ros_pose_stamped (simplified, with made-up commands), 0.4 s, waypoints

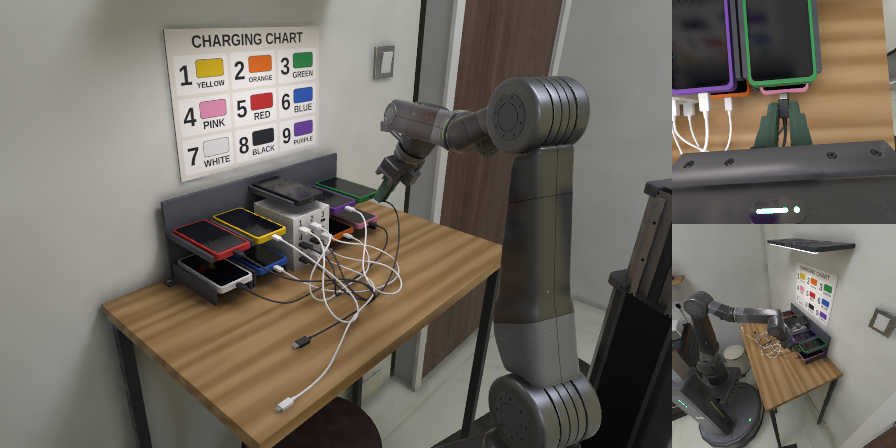R 70 -578 970, 23 -44 -87, -88 -47 0, 11. Camera 550 414 1384, -31 -86 -41, -94 34 2
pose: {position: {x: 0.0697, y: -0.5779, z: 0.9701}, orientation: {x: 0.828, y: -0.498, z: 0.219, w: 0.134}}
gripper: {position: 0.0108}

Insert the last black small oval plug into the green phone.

pose: {position: {x: 0.0706, y: -0.5812, z: 0.9693}, orientation: {x: 0.828, y: -0.498, z: 0.221, w: 0.134}}
gripper: {position: 0.0000}
